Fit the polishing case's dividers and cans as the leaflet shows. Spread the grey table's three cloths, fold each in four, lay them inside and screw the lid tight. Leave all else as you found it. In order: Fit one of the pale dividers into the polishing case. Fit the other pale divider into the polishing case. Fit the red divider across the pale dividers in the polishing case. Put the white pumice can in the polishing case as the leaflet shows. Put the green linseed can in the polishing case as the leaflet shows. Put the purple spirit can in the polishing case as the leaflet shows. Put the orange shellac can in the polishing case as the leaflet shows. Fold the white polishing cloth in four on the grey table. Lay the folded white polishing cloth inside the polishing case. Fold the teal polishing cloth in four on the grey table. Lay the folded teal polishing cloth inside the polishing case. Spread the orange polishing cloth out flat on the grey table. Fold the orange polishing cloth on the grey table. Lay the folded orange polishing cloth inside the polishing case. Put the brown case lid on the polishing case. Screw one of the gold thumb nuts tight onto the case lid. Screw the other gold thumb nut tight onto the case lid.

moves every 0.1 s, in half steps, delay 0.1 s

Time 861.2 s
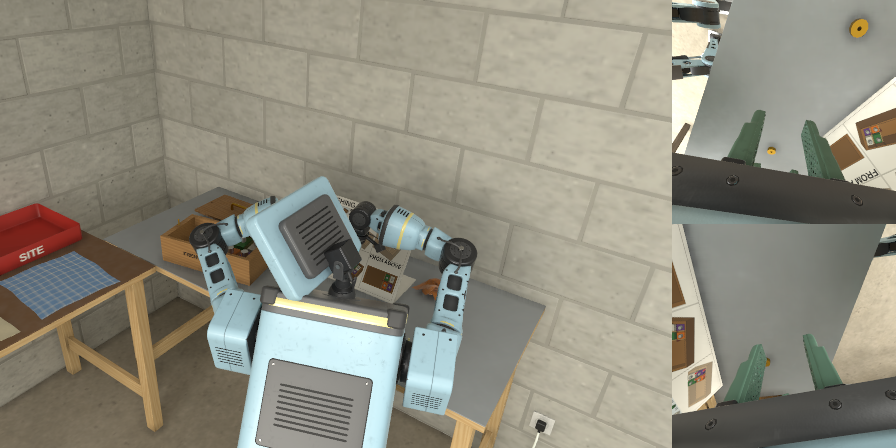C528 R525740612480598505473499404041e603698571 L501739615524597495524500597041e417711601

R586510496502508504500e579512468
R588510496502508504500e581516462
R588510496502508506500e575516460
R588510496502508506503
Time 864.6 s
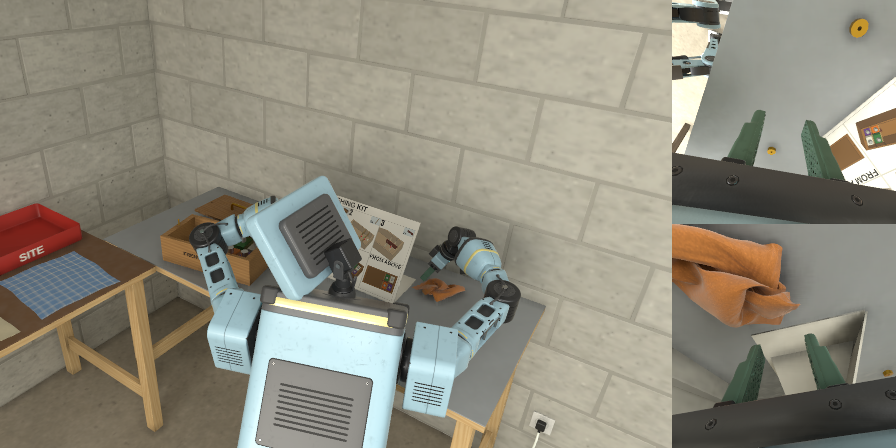C528 R596765650460588526445500417044e631723560 L501739615523597495524500597041e417711601

R492526508
R490532510
R490534512502500500497
R490536512
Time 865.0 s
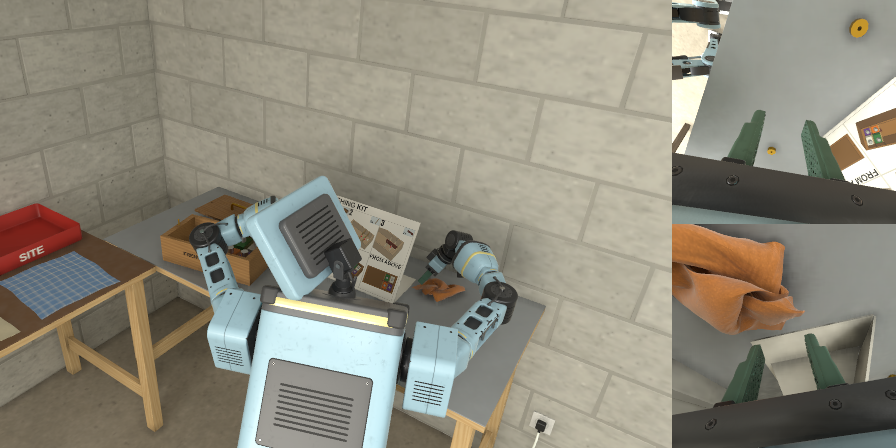C528 R594772652460588526445500416041e630727562 L501739615523597495524500597041e417711601

R490536512500500500500
R490536512
R490534512
R492528510
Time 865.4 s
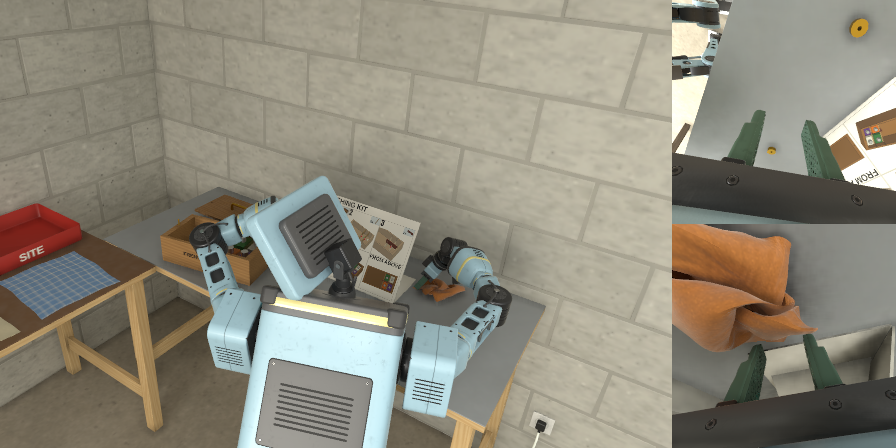C528 R592779654460588526445500416041e627731564 L501739615523597495524500597041e417711601

R494520506
R496512504
hold
R500506500
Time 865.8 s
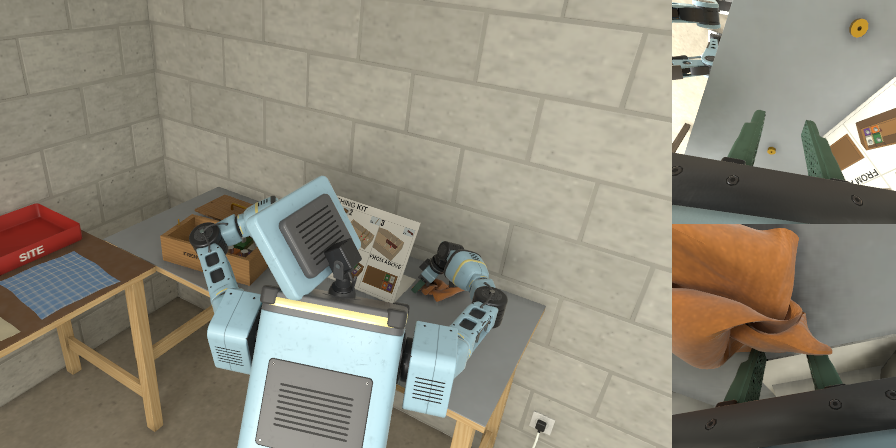C528 R590782656460588526445500416041e626732565 L501739615523597495524500597041e417711601

hold
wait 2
R500506500498500500497
hold
R500508500500500500497
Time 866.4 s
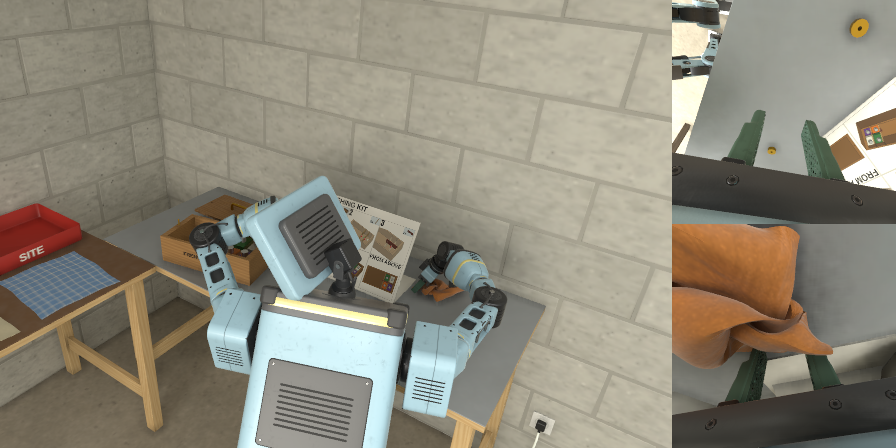C528 R591782656461588526445500417038e626732565 L501739615523597495524500597041e417711601

hold
R500506498498500500497
hold
R498506498498500500497
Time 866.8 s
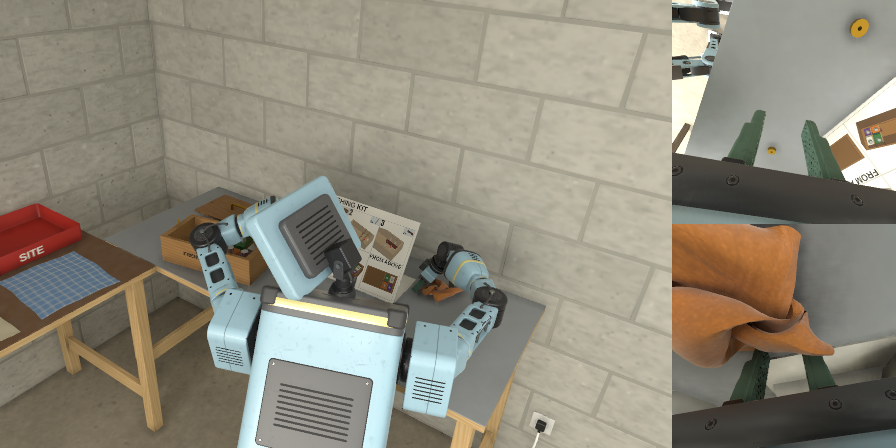C528 R591782656461588527445501417033e626732565 L501739615523597495524500597041e417711601

hold
R500508498498500500497
hold
R500506498498500502497
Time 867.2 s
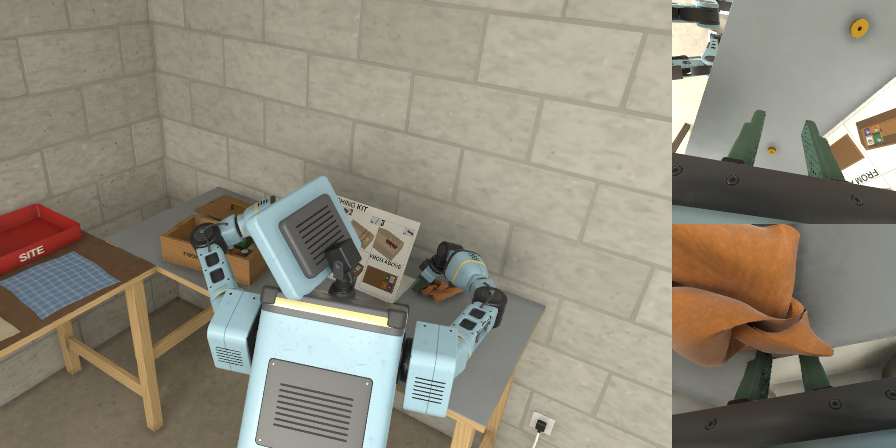C528 R590782656461588527445501417025e626732565 L501739615524597495524500597041e417711601

hold
R500508498498500500497
hold
R500508498498500500497
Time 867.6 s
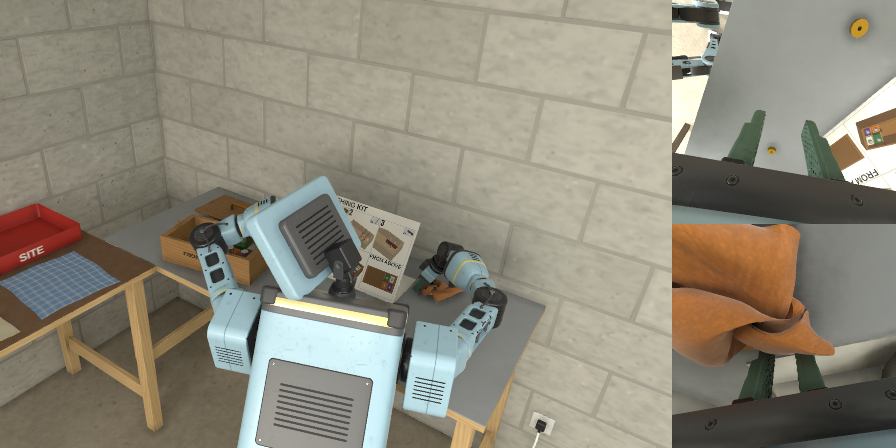C528 R590782656461588527445501417019e626733565 L501739615524597495524500597041e417711601

hold
R500508498498500500497
hold
R500508498498500500497
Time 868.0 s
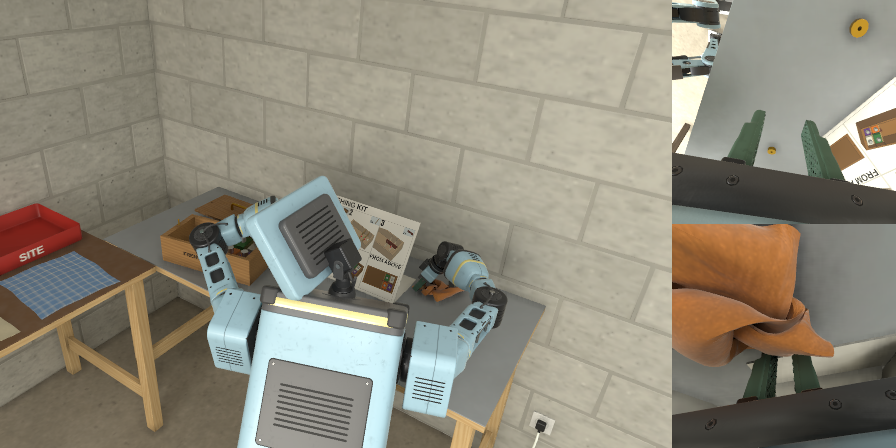C528 R590782656461588527445501417016e626733565 L501739615523597495524500597041e417711601

hold
R500508498498500500497
hold
R500508498498500500497
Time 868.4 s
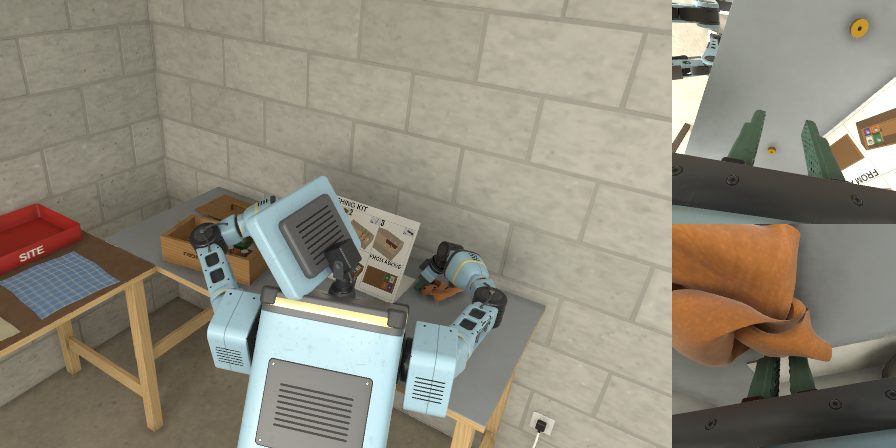C528 R590782656461588527445501417011e626733565 L501739615523597495524500597041e417711601

hold
R500508498498500500497
hold
hold
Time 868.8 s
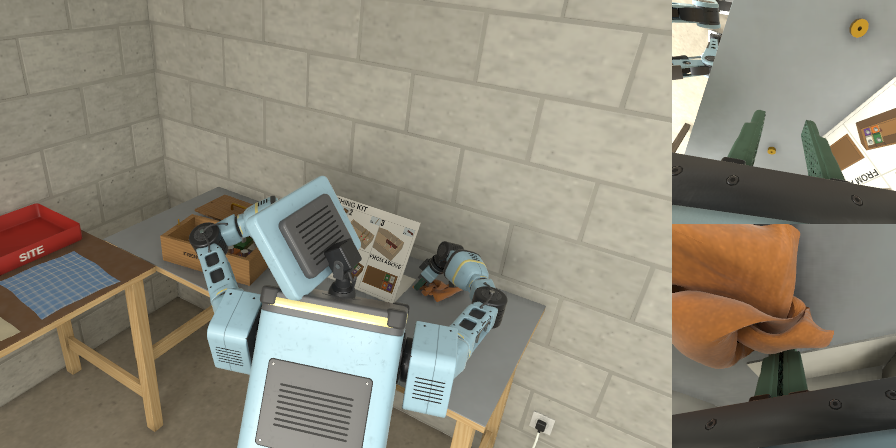C528 R590782656460588527445500417002e626733565 L501739615523597495524500597041e417711601

hold
R500500496498500500497e502490500
R502490494
R506472490
R506456488
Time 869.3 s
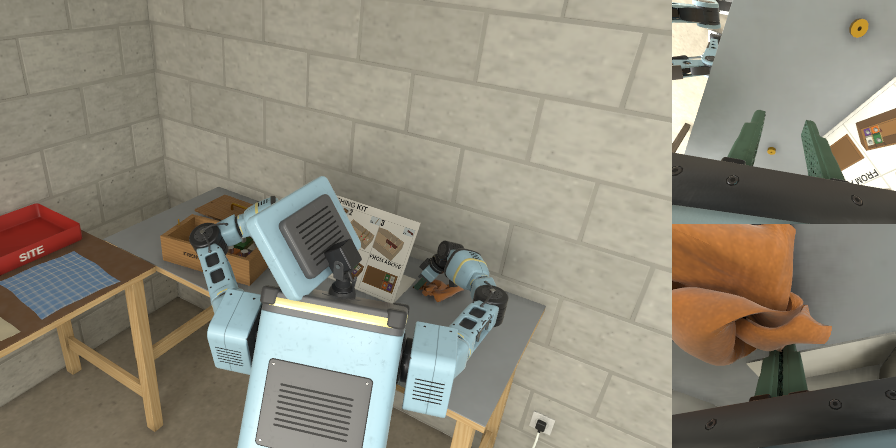C528 R591780655461588526445500417002e627730564 L501739615523597494524500597041e417711601

R508444484
R511436480
R511434474502498504500
R509432466502496506500e529472471
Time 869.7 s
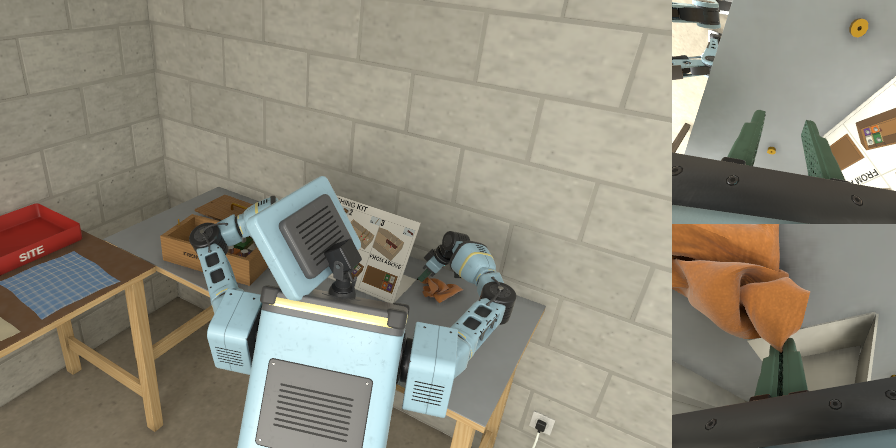C528 R593766650460587527445500417002e631725560 L501739615524597494524500597041e417711601

R511430454504494508500e537474461
R511426446506492510500e541478453
R512424440506490514500e541484449
R512424436506490514500e537486449
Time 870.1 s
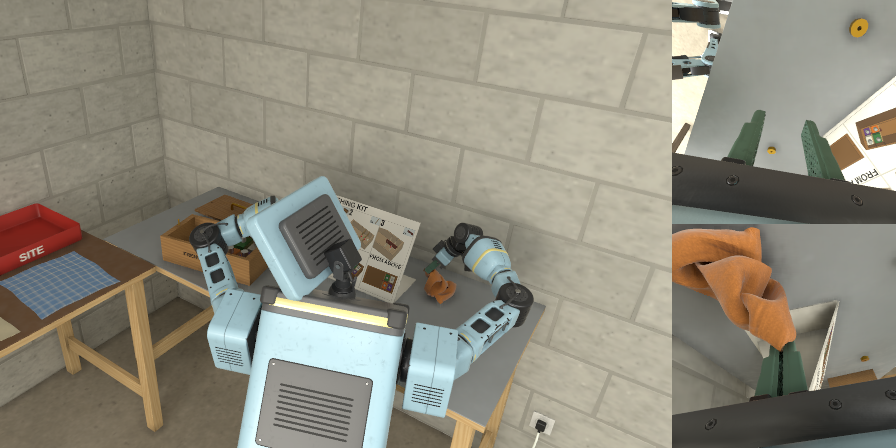C528 R596748637450582528450499413002e640720550 L501739615524597495524500597041e417711601

R512426436506490514500e535488447
R512424436506490514500
R512424436506490514500
R512426436506490514500
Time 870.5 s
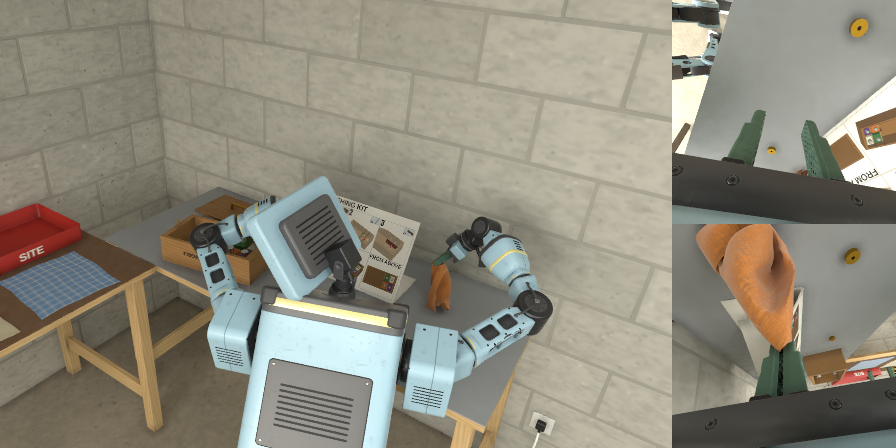C528 R598733625441576528456499410002e647718538 L501739615524597495524500597041e417711601

R512424436508490514500
R512424436508492514500
R510424438506490516500e515488458
R506422438506490516500
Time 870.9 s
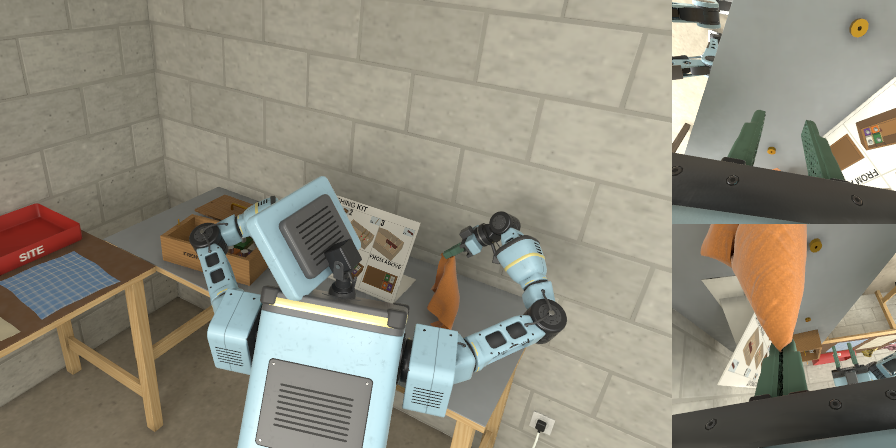C528 R601716611431567528462499407002e651716529 L501739615524597494524500597041e417711601

R502422442508490518500
R498422444507490522500
R493424448507490524500
R489426454507492522500
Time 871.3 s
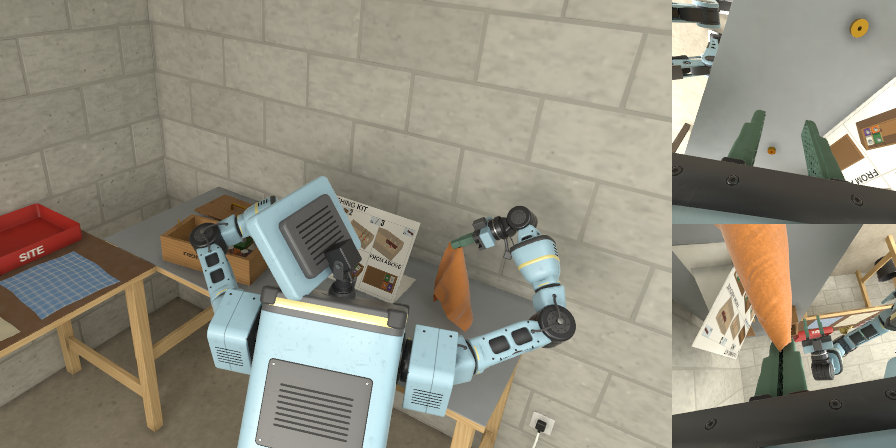C528 R601698598420554526469500405002e653715522 L501739615523597494524500597041e417711601

R489436460505492520500e505496480
R493452470506494516500
R496470482504496510500
R498484490502498506500
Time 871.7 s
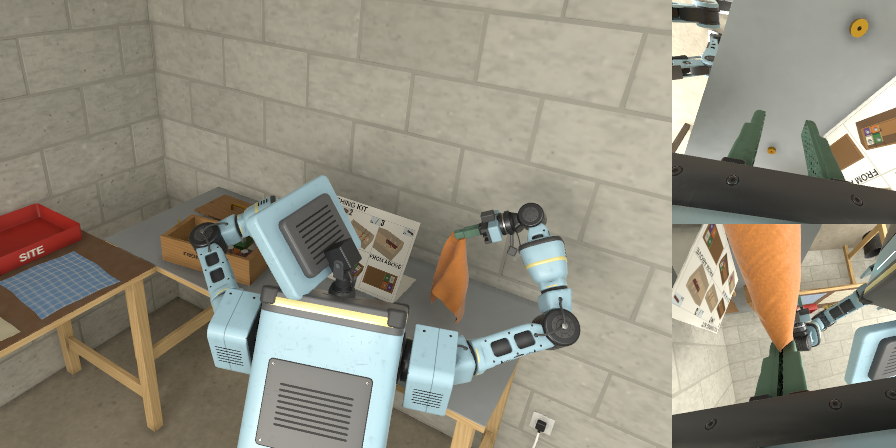C528 R599687591413543525473500404002e654714520 L501739615523597495524500597041e417711601

hold
hold
hold
hold
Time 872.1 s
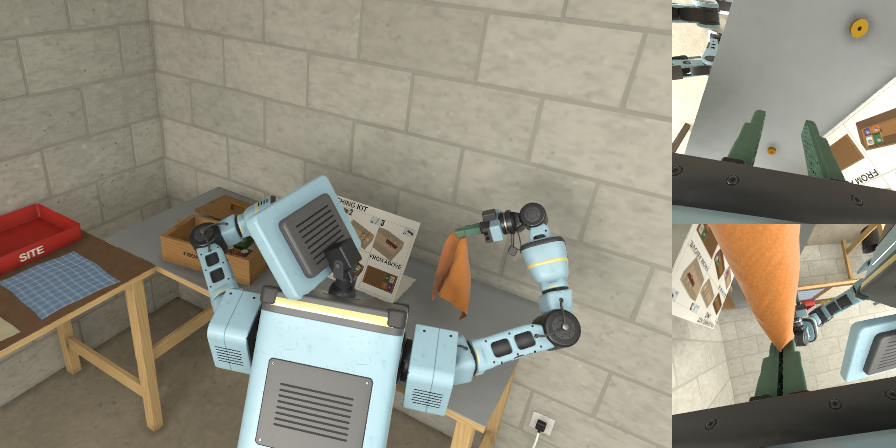C528 R599687591413542525473500404002e654714519 L501739615523597494524500597041e417711601

hold
hold
hold
hold
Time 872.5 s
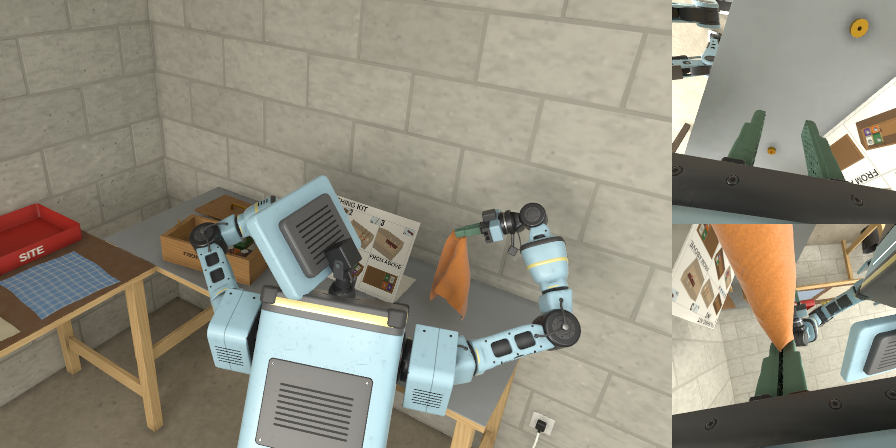C528 R599687591413542525473500404002e654714519 L501739615523597495524500597041e417711601

hold
hold
hold
hold
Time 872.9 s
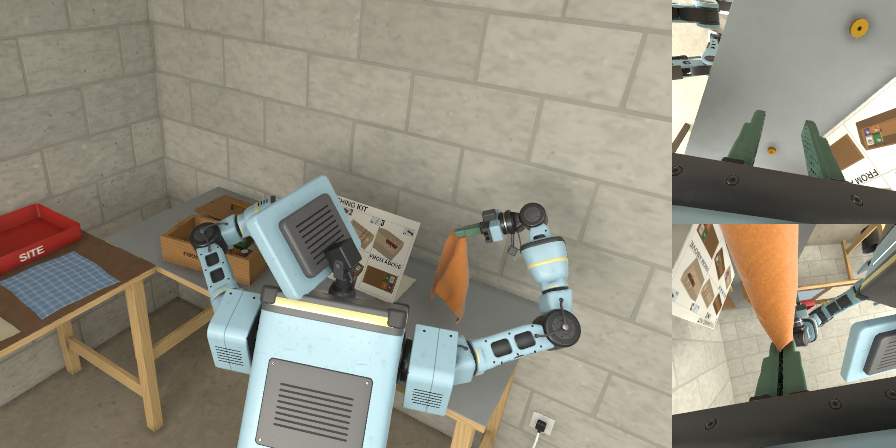C528 R599687591413542525473500404002e654714519 L501739615523597495524500597041e417711601

hold
hold
hold
hold
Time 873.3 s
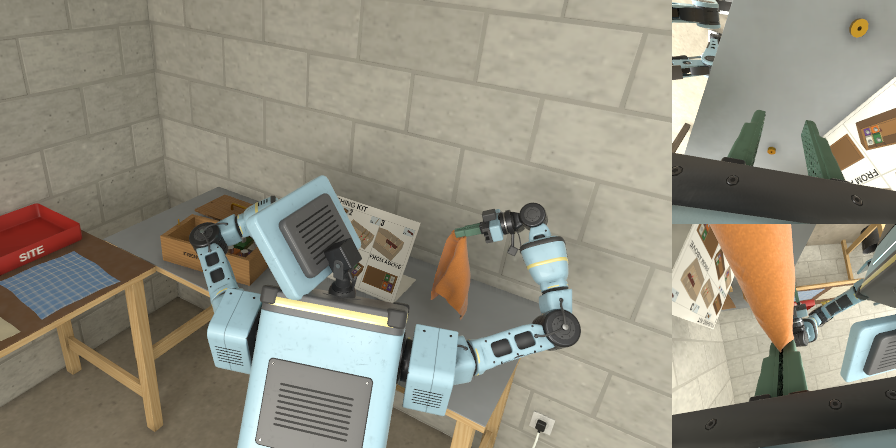C528 R599687591413542525473500404002e654714519 L501739615523597495524500597041e417711601

hold
hold
hold
hold
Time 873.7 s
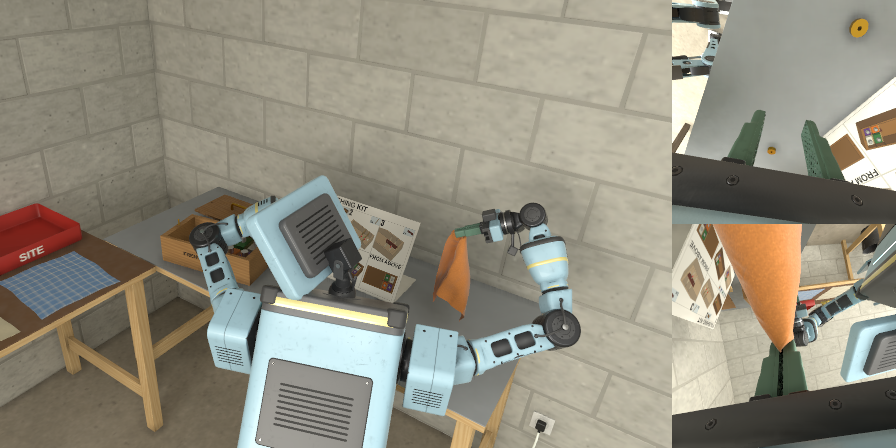C528 R599687591413542525473500404002e654714519 L501739615523597495524500597041e417711601

hold
hold
hold
hold
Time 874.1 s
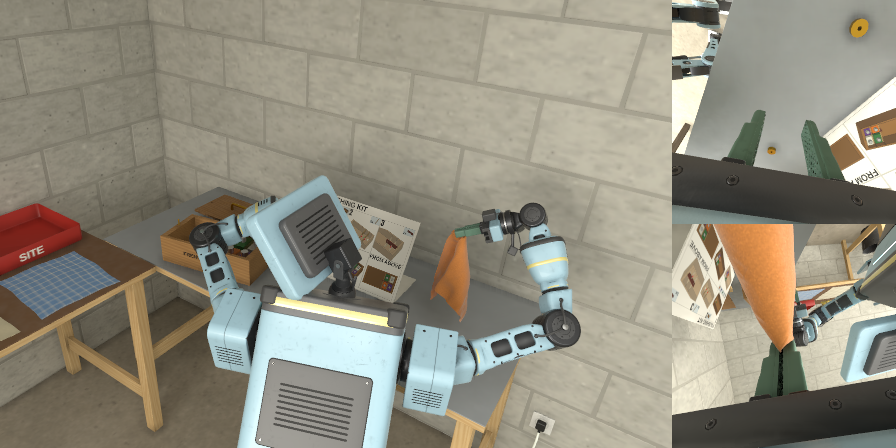C528 R599687591413542525473500404002e654714519 L501739615523597495524500597041e417711601

hold
hold
hold
hold
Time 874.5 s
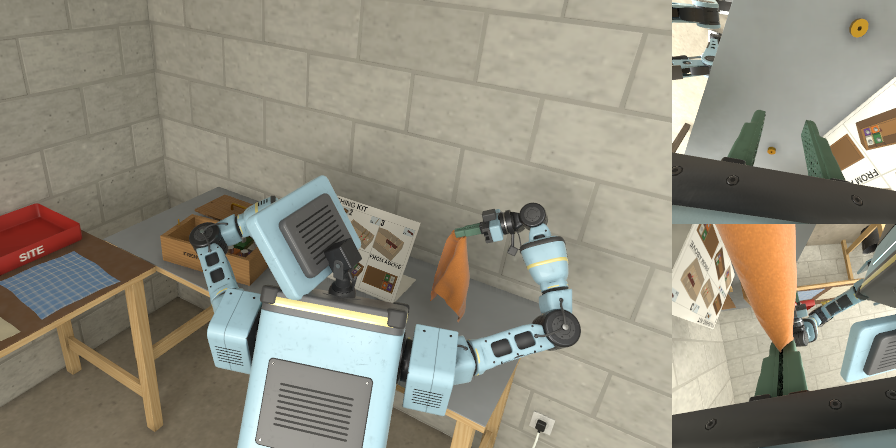C528 R599687591413542525473500404002e654714519 L501739615523597495524500597041e417711601

hold
hold
hold
hold
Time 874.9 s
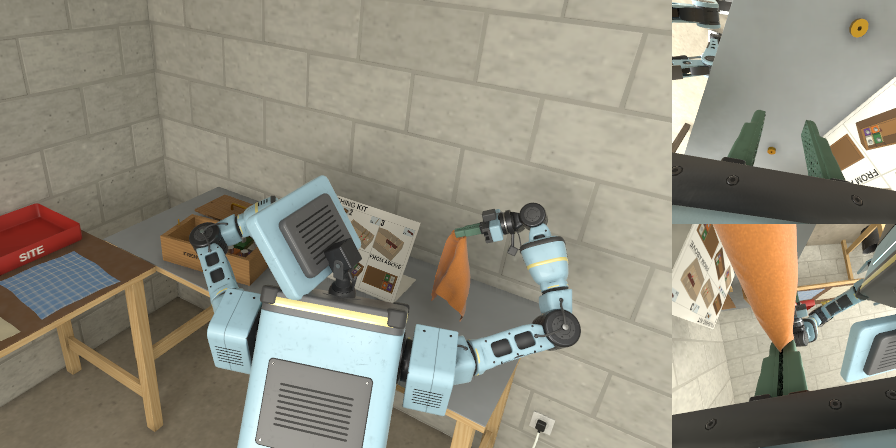C528 R599687591413542525473500404002e654714519 L501739615523597495524500597041e417711601

hold
hold
hold
hold
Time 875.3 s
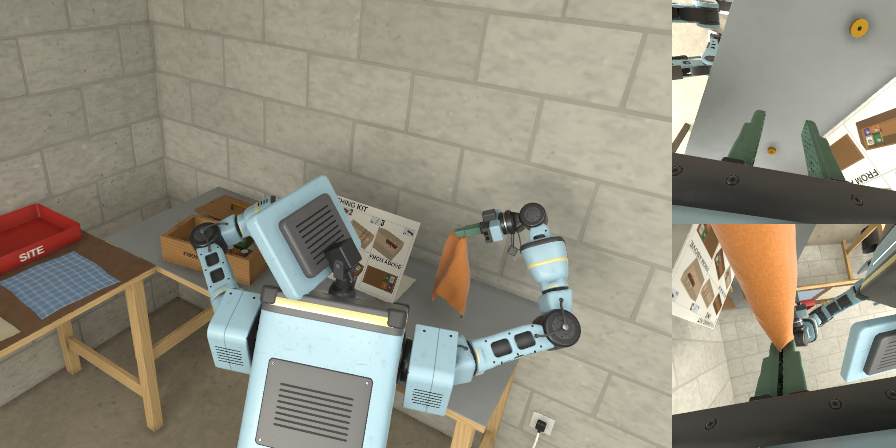C528 R599687591413542525473500404002e654714519 L501739615523597495524500597041e417711601

hold
hold
hold
hold
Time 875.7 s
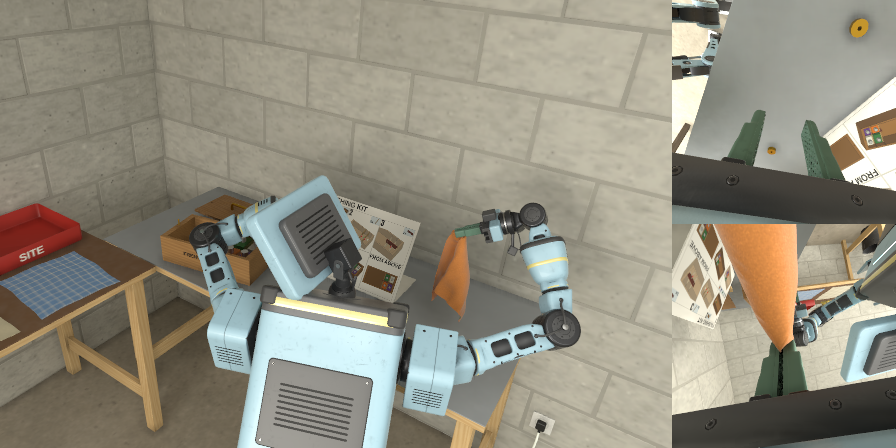C528 R599687591413542525473500404002e654714519 L501739615523597495524500597041e417711601

hold
hold
hold
hold
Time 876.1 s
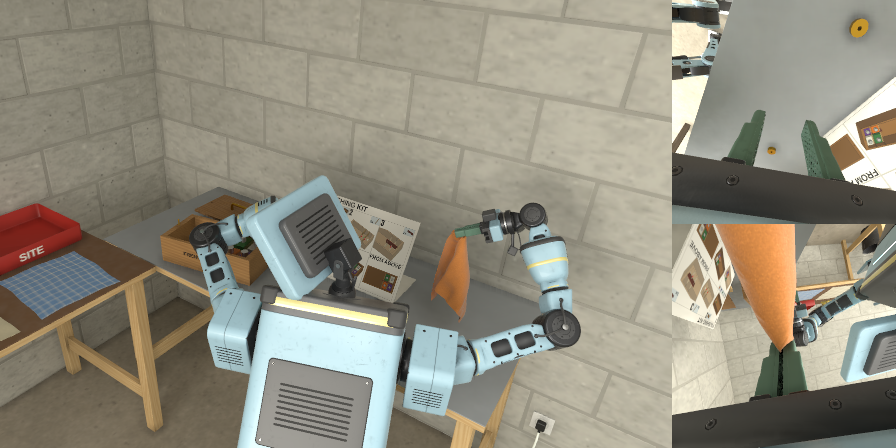C528 R599687591413542525473500404002e654714519 L501739615523597495524500597041e417711601

hold
hold
hold
hold
hold
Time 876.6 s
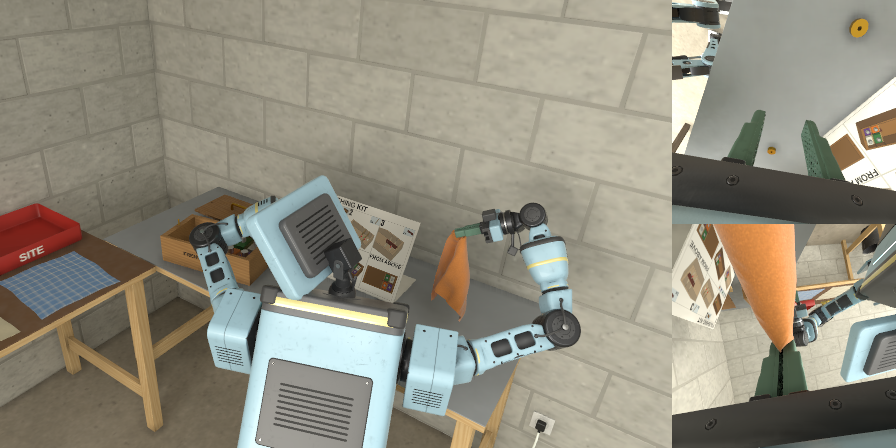C528 R599687591413542525473500404002e654714519 L501739615523597495524500597041e417711601

hold
hold
hold
hold
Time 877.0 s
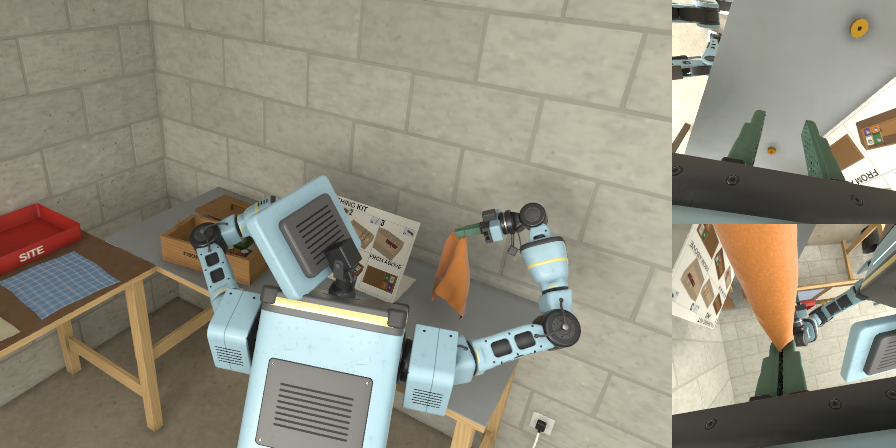C528 R599687591413542525473500404002e654714519 L501739615523597495524500597041e417711601

hold
hold
hold
hold
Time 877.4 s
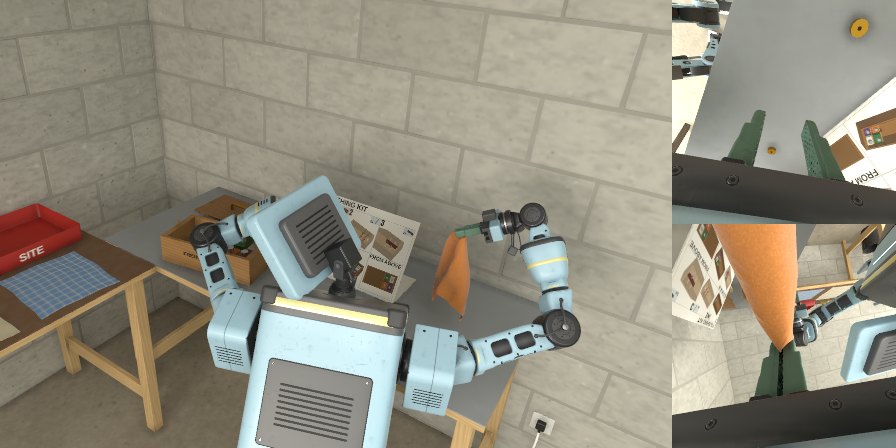C528 R599687591413542525473500404002e654714519 L501739615523597495524500597041e417711601

hold
hold
hold
hold
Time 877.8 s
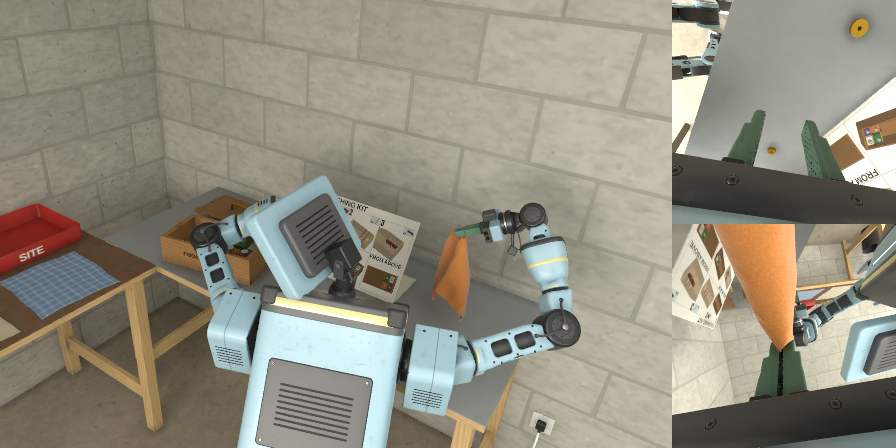C528 R599687591413542525473500404002e654714519 L501739615523597495524500597041e417711601

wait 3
R498500500
R496500504500498500500 B500499499
R492500508 B499498497
R486500514500498500500 B498497494
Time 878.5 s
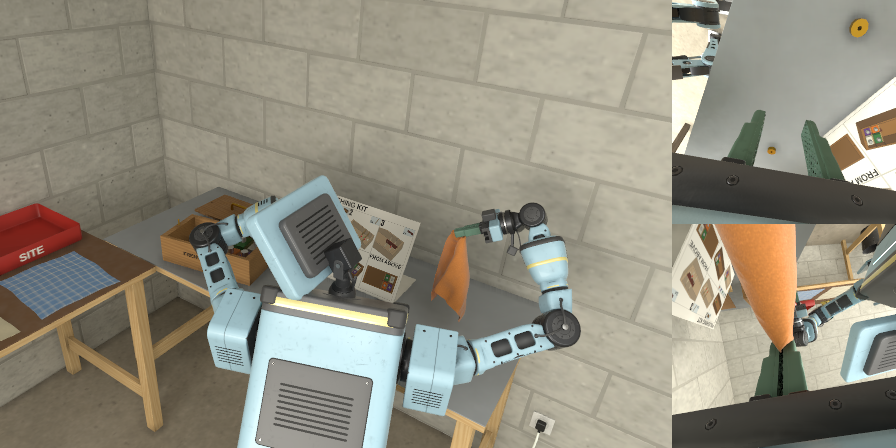C528 R599687591413542524473500404002e654714520 L502739615524597494524500597041e418711602

R480500517500496500500 B497495492
R475500521500496500500 B497493490
R471500525500494500500 B496492487
R467500531500494500500 B495492485
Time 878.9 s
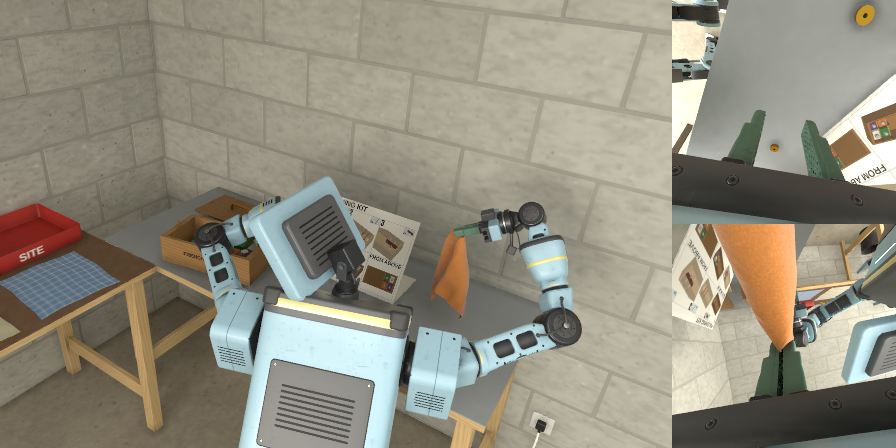C528 R598687591413542524473500404002e655713519 L507739613523597494527500596041e423711602

R459500535500494500500e483486538 B495491484
R453498537500494500500 B495489482
R453498541500492500500 B494488480
R453500545500492502500 B493487479
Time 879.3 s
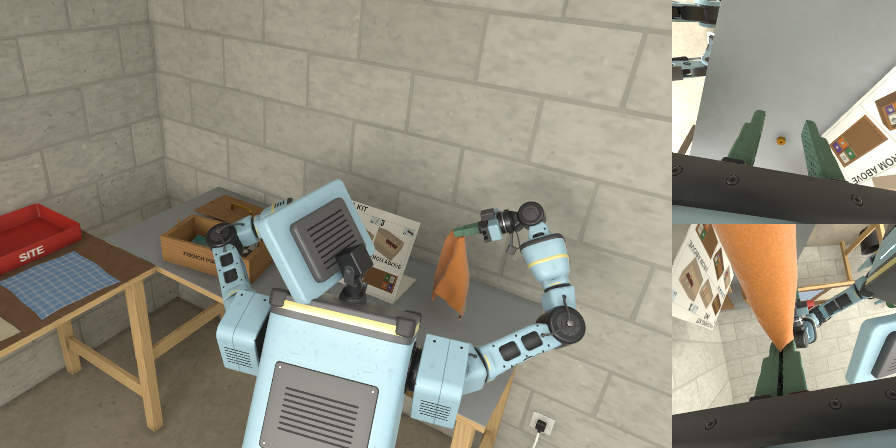C528 R598687592413542524474500404002e656711518 L518739609523597492533500595041e433711603

R447500545500492502500 B493487479
R443498544502490500500e468484555 B493487478
R445500549502490500500e467482553 B493487477
R445500549500492500500 B493486477
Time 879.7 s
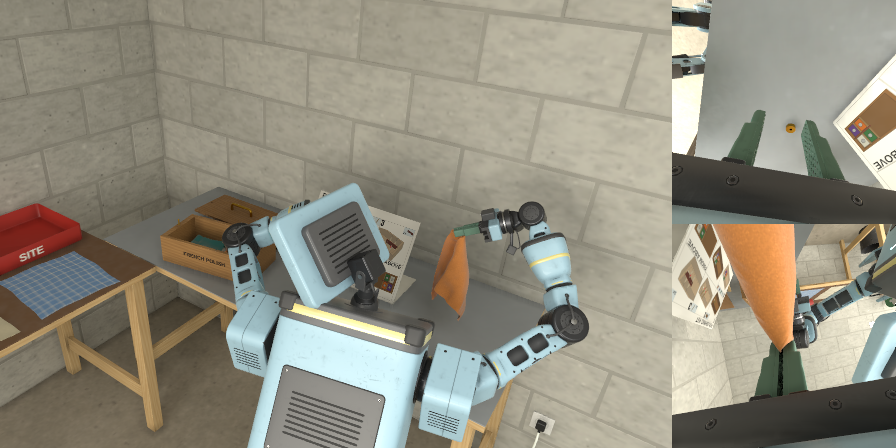C528 R598687592412542524474500403002e656708516 L530740604522597491538500592041e446711604

R445500547500492500500 B493486477
R445500547500490500500 B493486477
R447500545500492500500 B493487478
R447500545500492500500e459484547 B493488479
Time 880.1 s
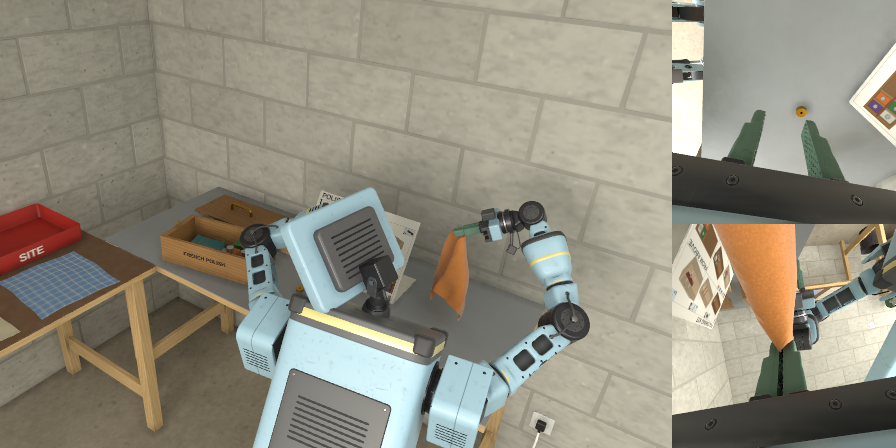C528 R598687592412542523474500403002e655706514 L543739598522597490545500589041e459711604

R451498543500492500500 B494488480
R453498539500492500500 B494489481
R459500535500494500500 B494490483
R463500531500494500500 B495491485
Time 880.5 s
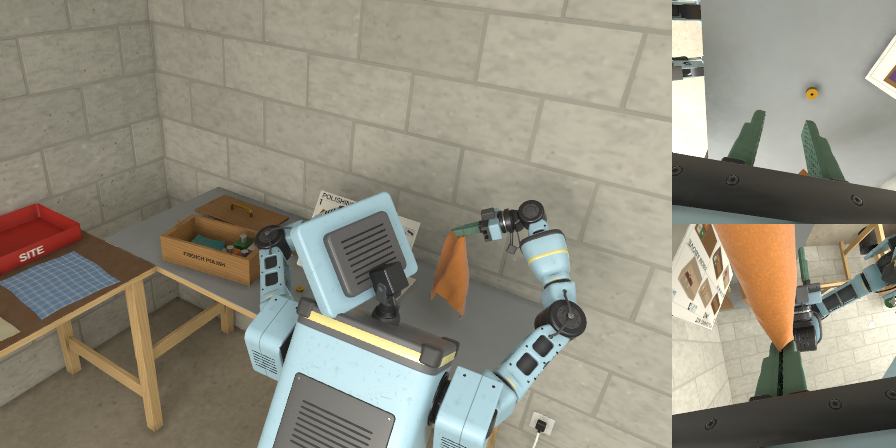C528 R598687592412542523474500403002e651703512 L553739592521597488550500587041e469711602

R467500527500494500500 B496492487
R473500525500496500500 B497493488
R479500519500498500500 B497494491
R484500514500498500500 B498496493
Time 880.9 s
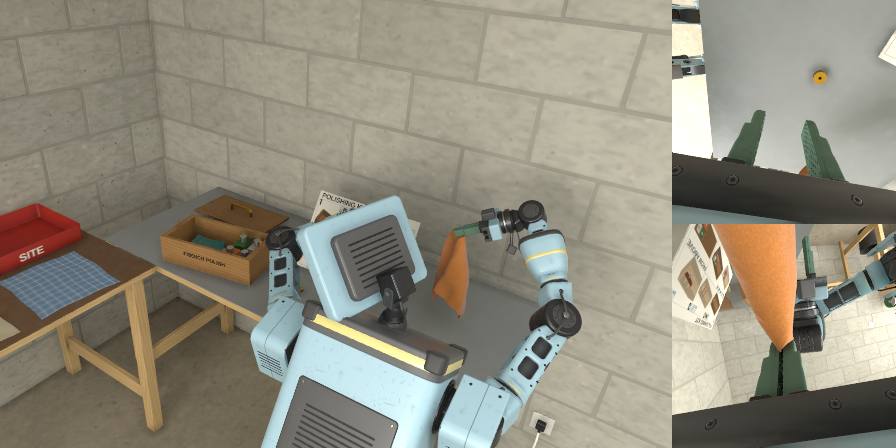C528 R599687591412542524474500404002e648702511 L560739587520597487554500584041e476711602

R488500508 B499497496
R494500506
hold
hold
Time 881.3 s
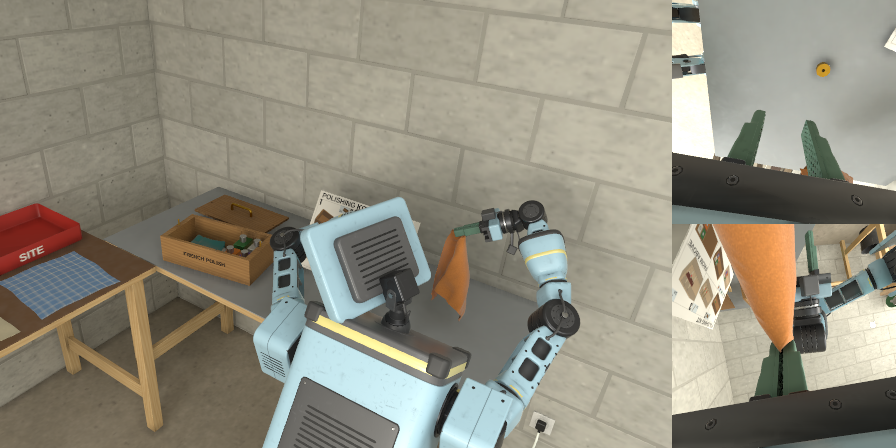C528 R598687592412542524473500404002e647702511 L562739586520597487554500584041e478711601

hold
R500500500500498500500
R500500500
hold
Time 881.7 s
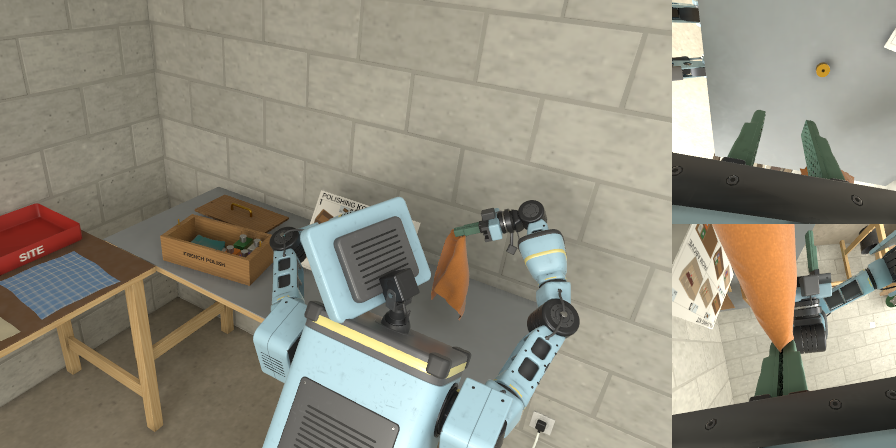C528 R598687592412542523474500403002e646702512 L561739586520597487554500584041e477711601

hold
hold
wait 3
R506500498500504500500 L506500500500498496500
R514498496500508500500 L512500498500494492497
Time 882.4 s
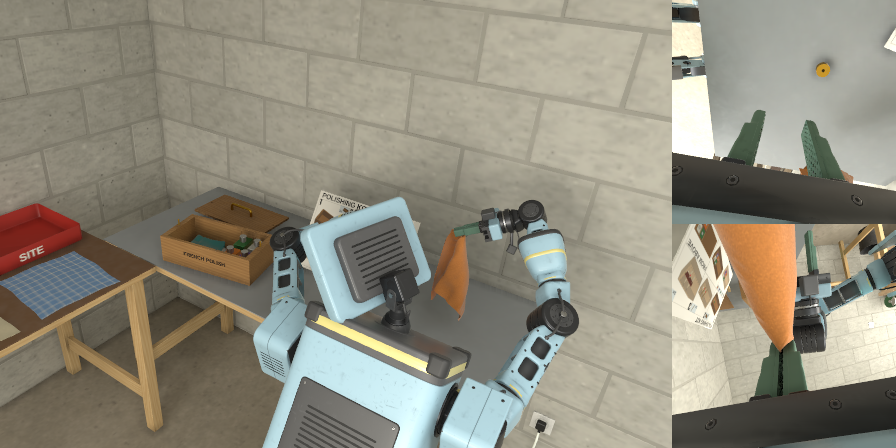C528 R598687592412542524474500403002e647702511 L562739587521597487554499584041e477711601

R524496495500516500500 L520498497498490488500
R534494493500524500500 L528498497498486484500
R544494489500528500500 L536496495497482478500
R552492487500532500500 L540496495497480474500
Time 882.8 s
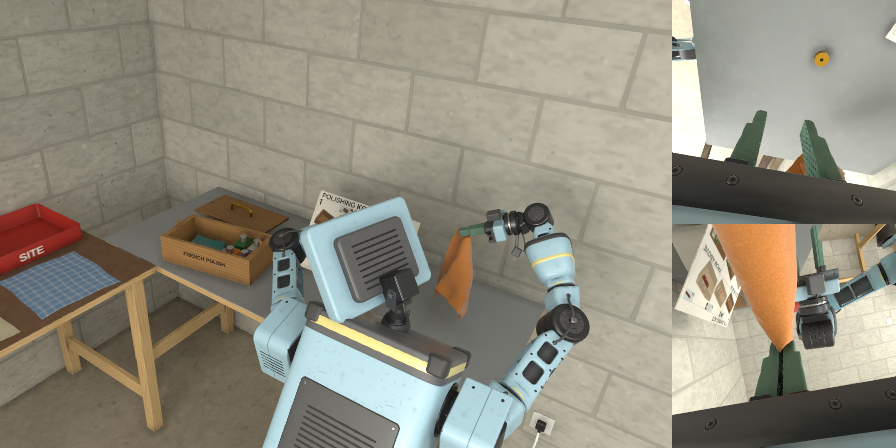C528 R604686590417542536460500408002e655703503 L567739586532594489546495589038e476713602

R554492487500534500500 L542496497497478472500
R552492487500534500500 L542496497499478472497
R550492489500532500500 L542496497499478474500
R546492489500530500500 L542496499497478474500
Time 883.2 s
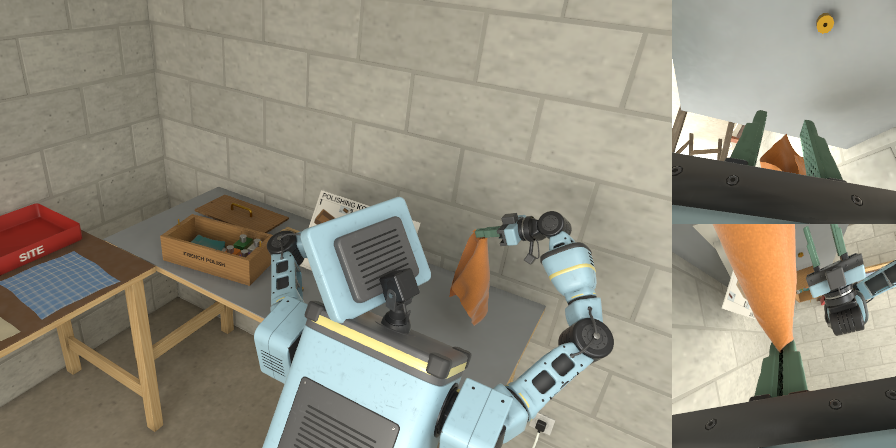C528 R616684588428542556438500421002e663703491 L576738585552585494529489595035e475716602

R536494493500524500500 L542496499497478472500e498506500
R526496495500516500500 L540496499499478472497
R514498496500508500500 L540494499499478472500
R506498498500504500500 L540494497497478474500
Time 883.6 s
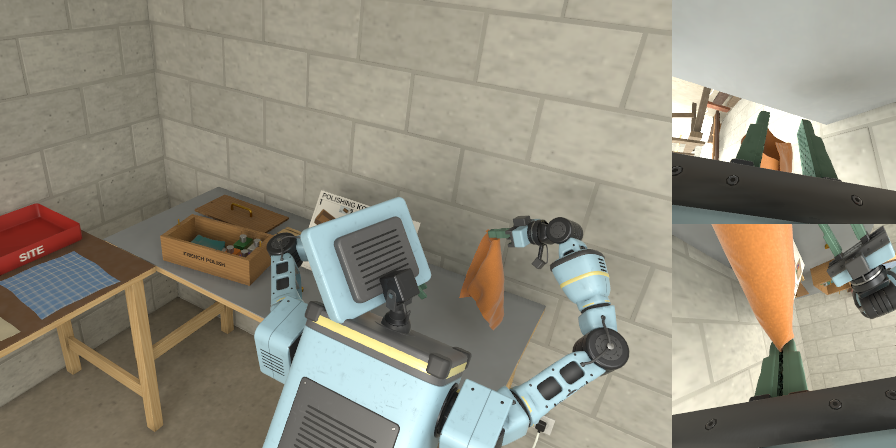C528 R623683586438542566427500432002e665702485 L585737585569572502510487599032e475718602

L540494499497478474500
L540494499499478472497
L538494499499478472500
L538494499497478472500
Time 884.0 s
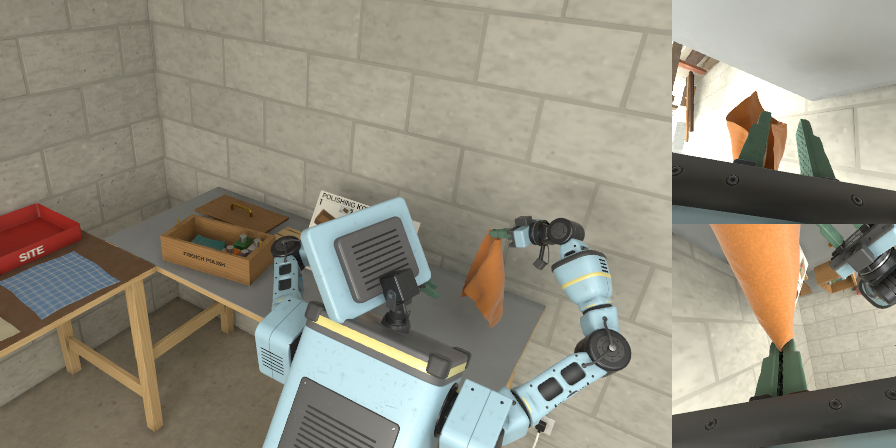C528 R624683586439542567426500433002e666702485 L594736584581557513491489599029e479722603

L538494501497478472500
L536494499499478474500
L532494499499480476500
L528494501499484478497
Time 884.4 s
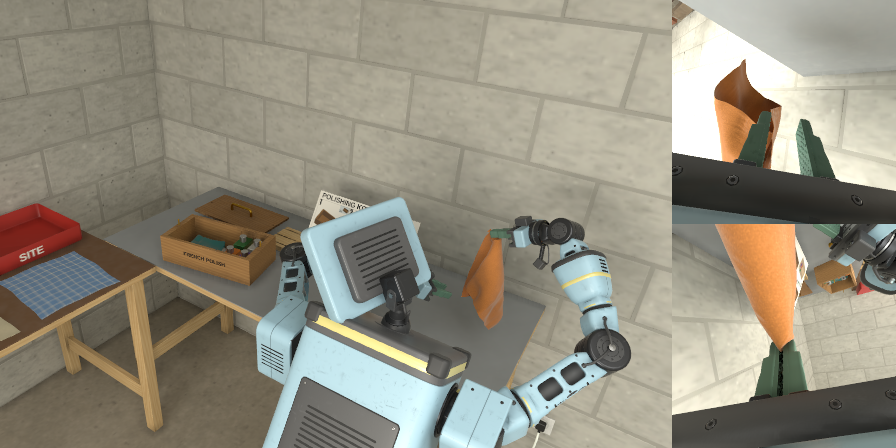C528 R624683586439542567426500433002e666702485 L602735583588541526474495596029e487729604

L520496501498488484500
L512496500498492490500
L506498500
hold
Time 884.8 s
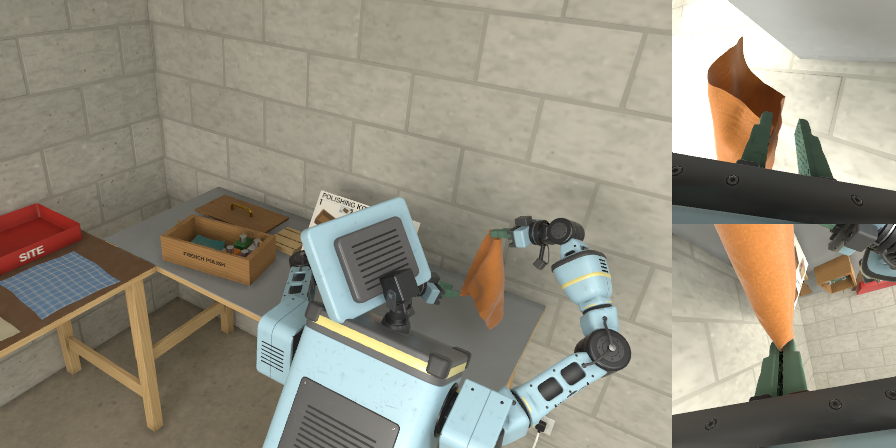C528 R624683586439542567426500433002e666702485 L606734583589532532466500594026e492732604

hold
hold
hold
hold
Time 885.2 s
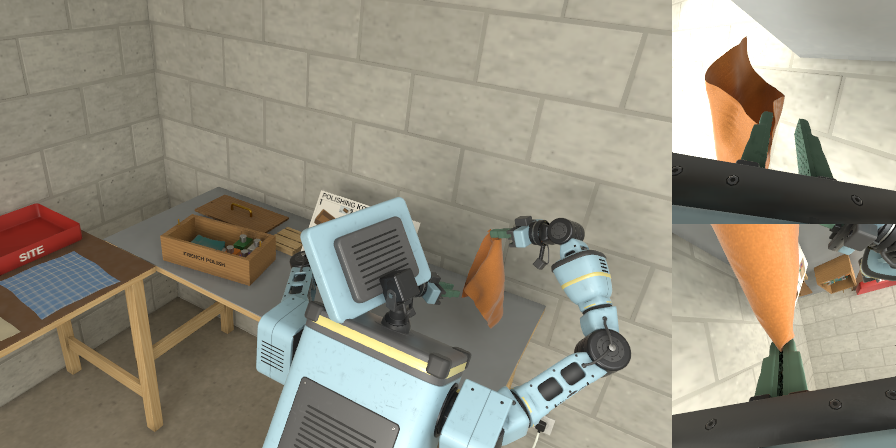C528 R624683586439542567426500432002e666702485 L606734583589532532466499594026e492732604

hold
hold
hold
hold
